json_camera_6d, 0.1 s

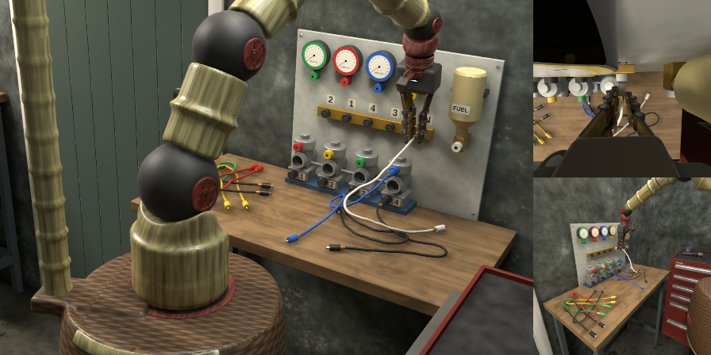R 350 -103 1624, 7 83 55, 85 24 -47, 13. Base. Camera 746, 3 -92 -39
{"arm": {"position": [0.350, -0.103, 1.624], "rotation": [0.525, -0.497, 0.691, 0.848, 0.240, -0.472], "gripper": 0.013}, "base": [0.000, 0.000, 0.000]}

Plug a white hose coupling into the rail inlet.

{"arm": {"position": [0.359, -0.113, 1.635], "rotation": [0.521, -0.539, 0.662, 0.848, 0.236, -0.474], "gripper": 0.000}, "base": [0.000, 0.000, 0.000]}
